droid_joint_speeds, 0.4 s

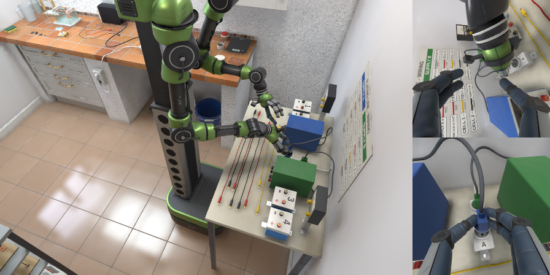R joints -36 -11 91 12 -20 97, 507 1 114, 81 -10 -58, -7 -100 7, 10, tips 0 -12 145, 12 14 146, -12 15 146. L joints -5 -30 124 19 -67 -43, 411 78 228, 71 -65 -29, -18 24 -95, 64, tips 0 41 146, 12 -39 147, -12 -40 147. Torso joints 836. Base. Camera 480 -906 1180, -28 59 -76, 92 38 -4

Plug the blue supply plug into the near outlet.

[0.02, 0.03, -0.18, 0.32, 0.14, -0.34, 1.00, 0.000, 0.000, 0.000, 0.000, 0.000, 0.000, 0.000, 0.000, 0.000, 0.00, 0.00, 0.00, 0.00, 0.00, 0.00, 0.49, 0.000, 0.000, 0.000, 0.000, 0.000, 0.000, 0.000, 0.000, 0.000, 0.000, 0.000, 0.000, 0.000]
